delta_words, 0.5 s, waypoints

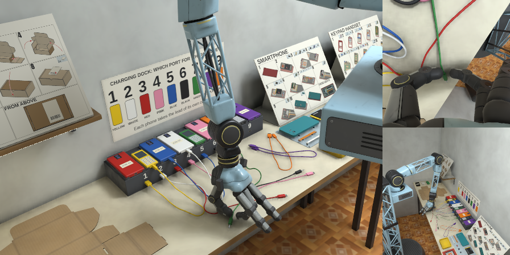R 66 810 897, 5 99 -16, 82 -13 -56, 13, tips 0 -19 158, 30 125 157, 0 17 160, -30 122 160. Base. Camera 822, -4 48 88, 100 8 0

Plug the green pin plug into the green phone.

R left 10 up 42 near 15 open 1t500500500i500500500m500500500r500502498 B500500500
